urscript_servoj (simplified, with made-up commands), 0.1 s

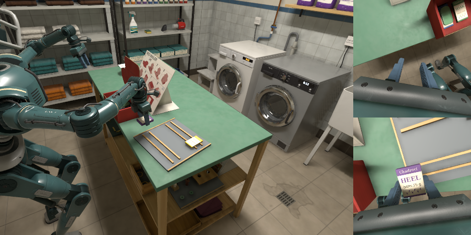R joints 98 51 -95 89 91 -85 33, 536 -289 101, 13 1 -99, 7 -100 0, 51. L joints 97 68 -69 113 99 -98 12, 426 287 219, 24 -15 -96, -58 -81 -2, 40. Torso joints 335. Base. Camera 190 -1054 697, 48 67 -57, 83 -56 4
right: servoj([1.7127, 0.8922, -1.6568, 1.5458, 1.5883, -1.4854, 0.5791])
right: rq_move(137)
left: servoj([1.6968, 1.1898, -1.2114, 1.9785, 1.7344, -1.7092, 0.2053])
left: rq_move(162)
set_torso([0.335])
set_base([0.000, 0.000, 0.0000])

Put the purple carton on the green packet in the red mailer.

right: servoj([1.7374, 0.7803, -1.6357, 1.5990, 1.6041, -1.5219, 0.7743])
right: rq_move(150)
set_base([0.000, 0.000, -0.0001])
